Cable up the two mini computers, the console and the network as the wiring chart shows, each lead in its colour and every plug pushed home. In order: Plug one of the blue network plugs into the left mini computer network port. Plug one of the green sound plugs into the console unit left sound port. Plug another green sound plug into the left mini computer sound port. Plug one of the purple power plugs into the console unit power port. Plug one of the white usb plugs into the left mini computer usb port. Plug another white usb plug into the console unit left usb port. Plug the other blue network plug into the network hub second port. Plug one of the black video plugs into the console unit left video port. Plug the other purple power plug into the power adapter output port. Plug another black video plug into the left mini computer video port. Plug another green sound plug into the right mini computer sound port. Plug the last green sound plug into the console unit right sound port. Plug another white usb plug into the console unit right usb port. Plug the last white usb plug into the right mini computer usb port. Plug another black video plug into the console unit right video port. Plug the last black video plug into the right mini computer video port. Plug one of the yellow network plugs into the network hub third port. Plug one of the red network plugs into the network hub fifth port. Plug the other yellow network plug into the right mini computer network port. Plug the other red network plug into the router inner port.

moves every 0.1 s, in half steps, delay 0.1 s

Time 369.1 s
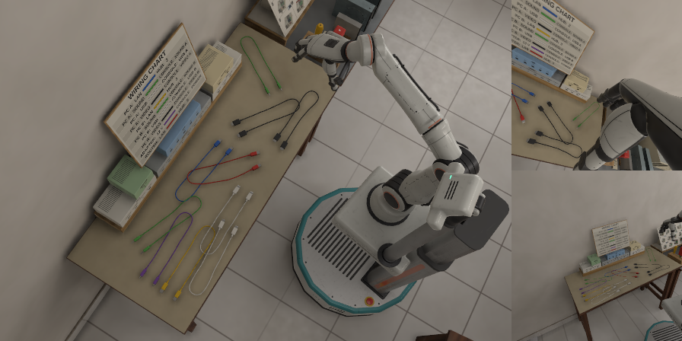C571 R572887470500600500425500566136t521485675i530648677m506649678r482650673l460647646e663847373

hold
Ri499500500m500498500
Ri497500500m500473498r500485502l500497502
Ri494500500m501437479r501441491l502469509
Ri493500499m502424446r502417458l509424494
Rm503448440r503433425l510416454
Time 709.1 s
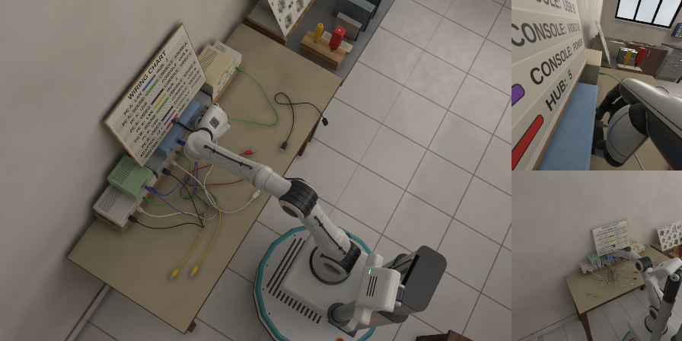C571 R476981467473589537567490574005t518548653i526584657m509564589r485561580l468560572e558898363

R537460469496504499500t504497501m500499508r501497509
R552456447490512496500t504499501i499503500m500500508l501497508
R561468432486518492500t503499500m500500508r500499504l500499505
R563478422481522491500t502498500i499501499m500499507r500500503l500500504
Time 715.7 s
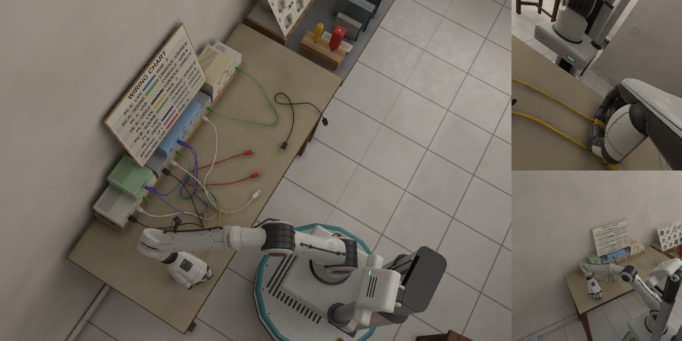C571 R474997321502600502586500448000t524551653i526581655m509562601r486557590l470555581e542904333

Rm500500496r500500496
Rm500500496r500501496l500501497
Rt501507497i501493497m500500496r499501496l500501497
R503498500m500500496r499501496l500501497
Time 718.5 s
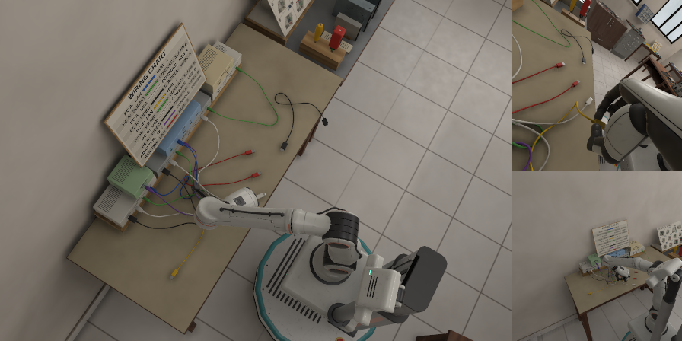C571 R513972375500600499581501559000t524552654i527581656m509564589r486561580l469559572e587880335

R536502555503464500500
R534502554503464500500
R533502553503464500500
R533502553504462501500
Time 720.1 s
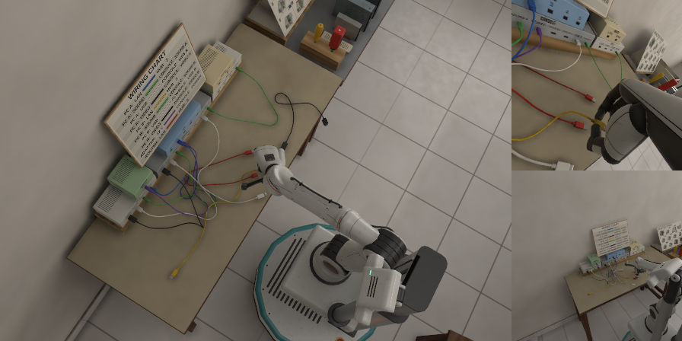C571 R533981415501600499479502598000t525551654i526581656m509564589r486561580l469559572e617880320

R515514536501466501500
R514512535501468501500
R512510531503470503500
R512510528503472503500
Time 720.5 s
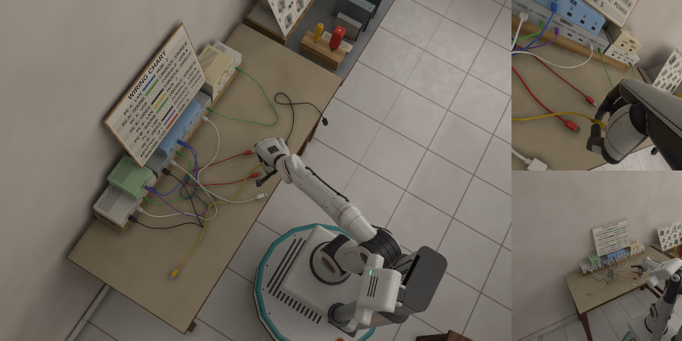C571 R536984422501600499454502589000t525551654i526581656m509564589r486561580l469559572e613880320

R512512531501474501500
R511514532500474503500
R511518535500474503500
R511526538499476504500
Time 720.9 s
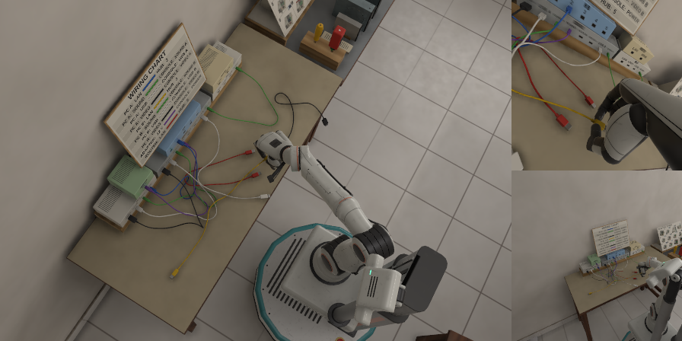C571 R539987429501600499437501577000t525551654i526581656m509564589r486561580l469559572e608879324

R511532541499478504500
R513534539499484504500
R512532534499492504500
R509520517
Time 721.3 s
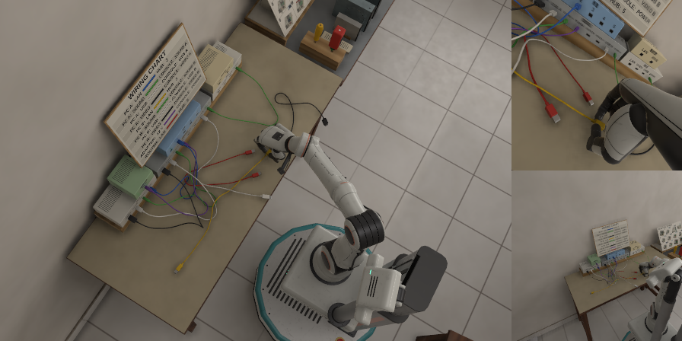C571 R541993437499600498425501566000t525551654i526581656m509564589r486561580l469559572e602879336

R504506504501500501500
hold
hold
R500498500t502510496i502490495
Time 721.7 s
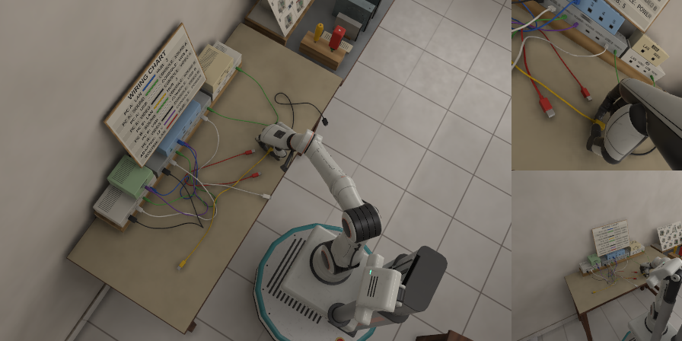C571 R542996439498600497424500565000t525551654i526581656m509564589r486561580l469559572e601879340

Rt500503499i500497499
Rt500499500i500501500
Rt500498500
Rt500498500i500502500
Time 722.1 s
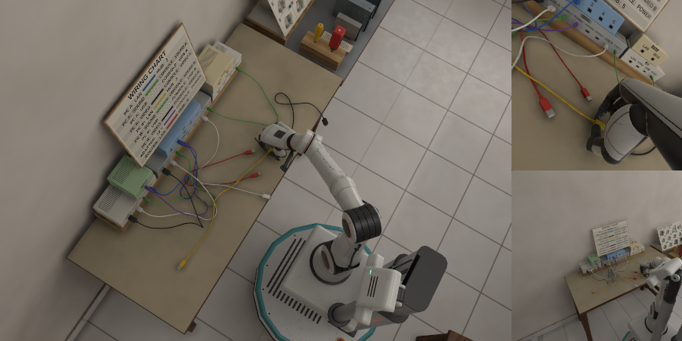C571 R542996439498600497424500565001t525550654i526582656m509564589r486561580l469559572e601879339

Rt500498500i500502500
Rt500494500i499507500m500499503r500499502l500499502
Rt500494500i499507500m500499508l501498505
Rm500499508r500498509l502496506
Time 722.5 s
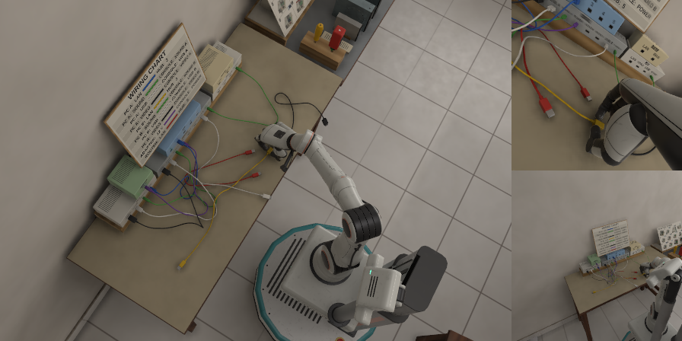C571 R542996439498600498424500565007t525547654i525586656m509563590r486560580l469559573e601879339

Rm499500509r500498506l501498507
Rm499500508
Rm500500506r500500503l500501504
Rm500500503r500501504l501500503
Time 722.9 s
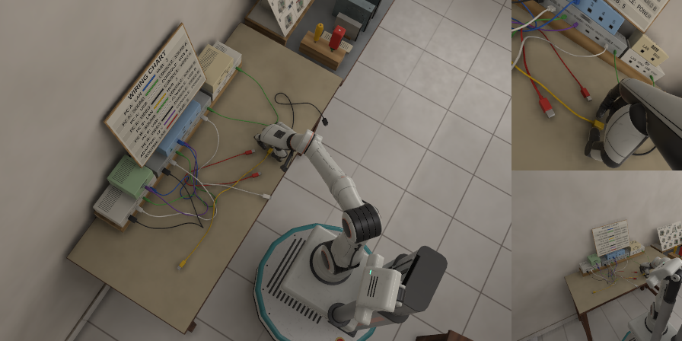C571 R542996439498600498424500565013t524542654i525591656m509562602r486558588l469556581e601879339

Rm500500502r500500503
Rr500500503l501499502
Rr500499502
Rr500499502
R500492497500498500500
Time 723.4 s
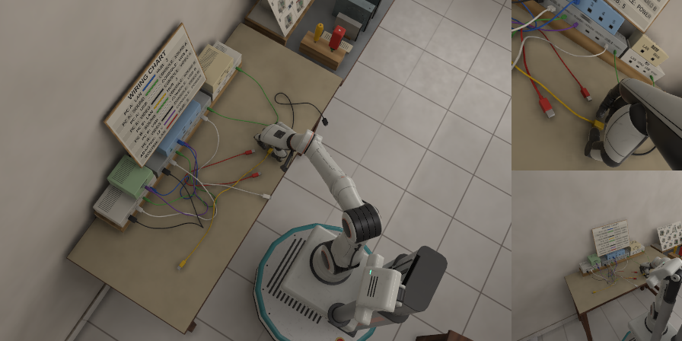C571 R542996439498600497424500565013t524542654i525591656m509562605r486558593l470555585e601879339

R498470493499494501500
R497450489497486503500
R495452482494476503500
R495464476494466503500
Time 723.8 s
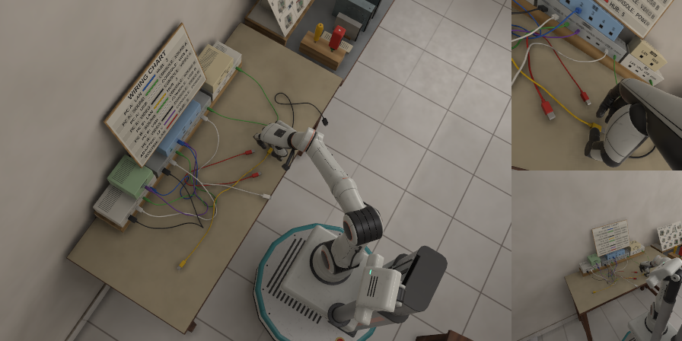C571 R541990438497600497421500561013t524542654i525591656m509562605r486557594l470555585e602879337

R494474475492464503500
R492480473490464505500
R492486473489464503500
R493488472489462503500
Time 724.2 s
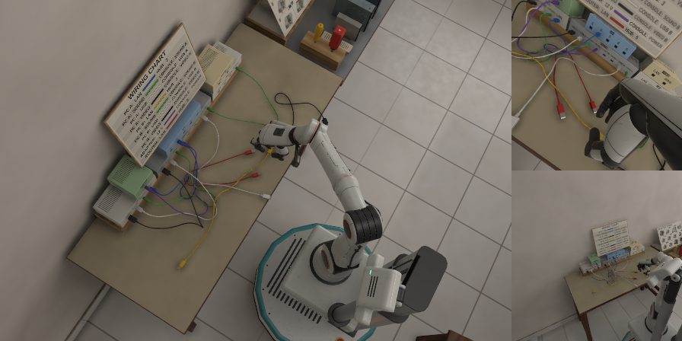C571 R540984432496600492408500539013t524542654i525591656m509562605r486557594l470555585e602879339

R492490473490462502500
R492492473490464502500
R492496471489464500500
R492500471489464500500
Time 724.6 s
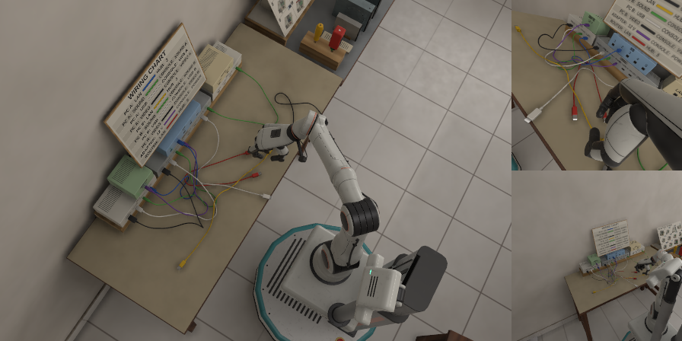C571 R538982426498599485401500512013t524542654i525591656m509562605r486557594l470555585e600880345

R491500472489464500500
R491500472489464500500
R491500472489462498500
R492500471489464498500
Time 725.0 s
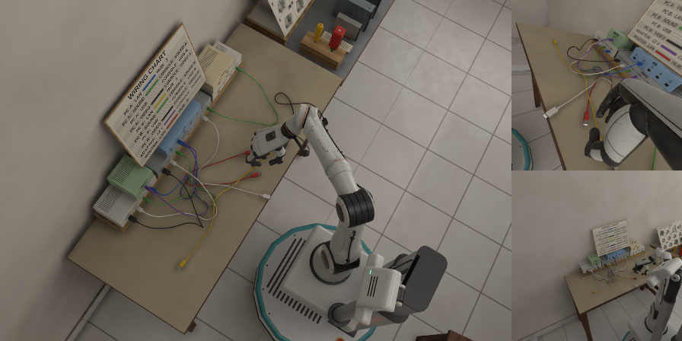C571 R537981420503598479401500485013t524542654i525591656m509562605r486557594l470555585e597881352

R492502471489464498500
R492502471490464496500
R491500472490464496500
R491500469490464496500
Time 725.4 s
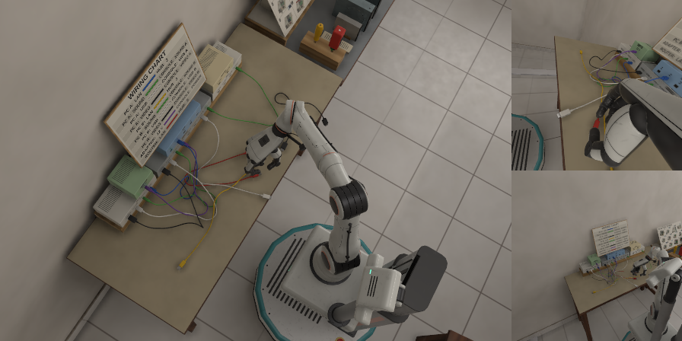C571 R535981413512596475409500458013t524542654i525591656m509562605r486557594l470555585e593883359

R491502469491462495500
R492502471493464493500
R492504471493464493500
R491506469493464493500
